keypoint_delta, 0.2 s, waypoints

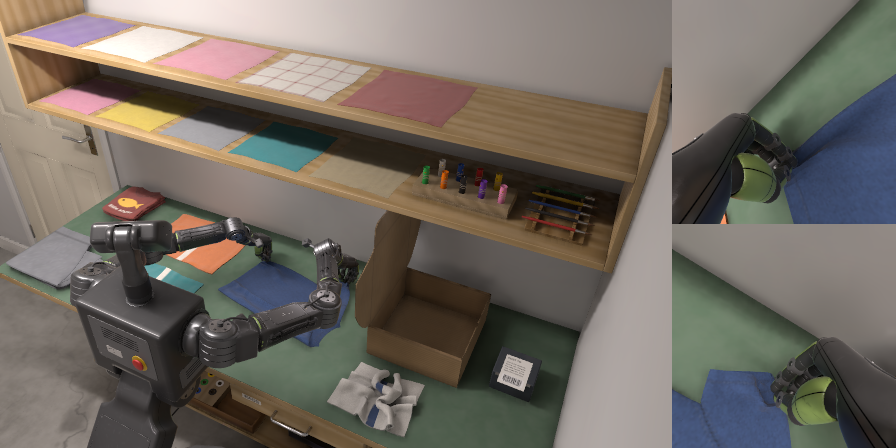R 25 1336 1543, 1 100 -2, 63 1 78, 0, tips 15 46 122, 22 54 126, 3 48 125, -13 51 122, -28 53 109. L -266 1349 1668, 2 100 0, -63 2 -77, 0, tips 16 -51 119, 23 -56 126, 4 -50 124, -12 -51 122, -27 -53 109. Base. Camera 1384, 0 58 82, 100 0 0

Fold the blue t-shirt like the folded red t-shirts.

R500500500497500496503500503t499488501i500508501m498512503r500508500l500509501 L500500500496501495504500505t498519504i500493501m500490502r500490501l499492501 B500500500
